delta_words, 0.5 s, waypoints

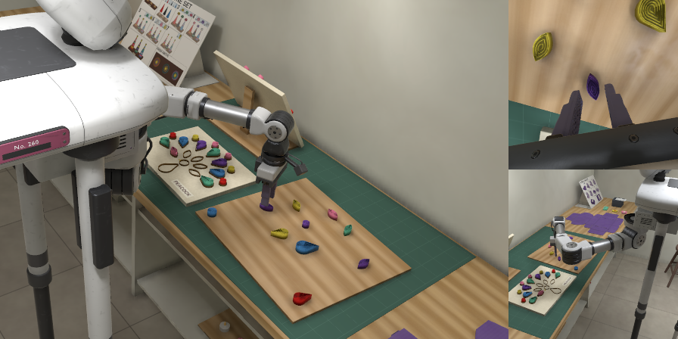R 150 992 1367, 0 100 0, -39 0 -92, 32. Base. Camera 1843, 6 55 83, 99 -11 0

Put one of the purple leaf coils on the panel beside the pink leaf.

R down 18 tipaway 0 B500500500
